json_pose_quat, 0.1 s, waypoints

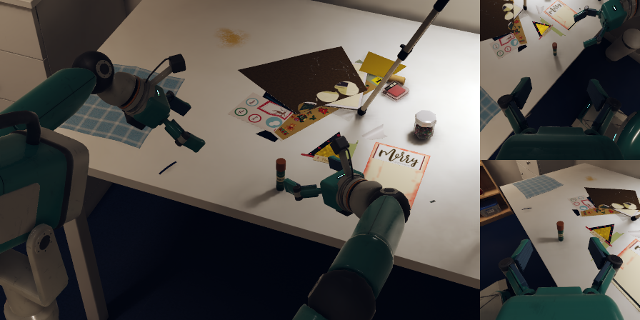R 720 -124 120, 52 77 -37, 83 -55 0, 96. L 643 79 233, 43 -56 -71, -78 -62 2, 96. Camera -342 -435 1212, 66 28 -69, 38 -93 -2
{"right": {"position": [0.720, -0.124, 0.120], "rotation": [0.263, -0.730, -0.392, -0.494], "gripper": 0.096}, "left": {"position": [0.643, 0.079, 0.233], "rotation": [0.171, 0.835, -0.399, 0.338], "gripper": 0.096}}

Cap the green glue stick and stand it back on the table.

{"right": {"position": [0.720, -0.124, 0.122], "rotation": [0.264, -0.728, -0.394, -0.495]}, "left": {"position": [0.644, 0.078, 0.233], "rotation": [0.171, 0.836, -0.399, 0.336]}}
